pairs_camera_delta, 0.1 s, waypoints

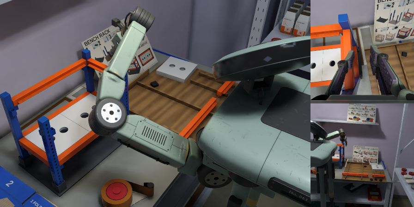R -161 -188 1320, -47 36 80, 69 -42 59, 37. Base. Camera 1043, 2 -78 -63

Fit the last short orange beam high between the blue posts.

position x=+90 y=-15 z=+53 rotation rx=-5.4 ry=+11.6 rz=+9.1 | base forward=+1 left=+0 turn_left=+0.0
